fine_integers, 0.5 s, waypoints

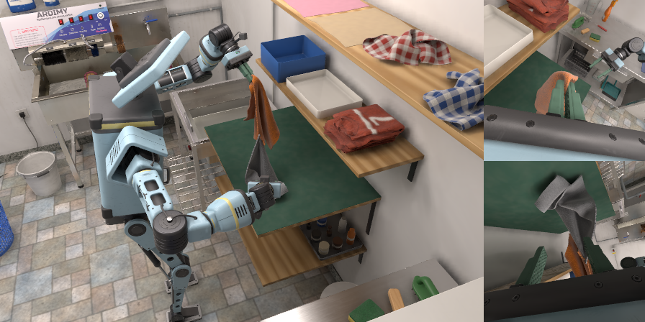R 426 -349 1097, 35 78 -53, -91 41 0, 60. L 481 -47 1369, 35 -71 -61, -90 -44 0, 4. Base. Camera 69 -1358 2092, 20 75 -64, 95 -30 -5
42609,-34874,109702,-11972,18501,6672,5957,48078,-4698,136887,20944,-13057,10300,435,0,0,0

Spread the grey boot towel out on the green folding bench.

42608,-34876,109703,-11972,18501,6673,5957,48416,-6718,145178,19604,-12217,11744,0,-5,1,0
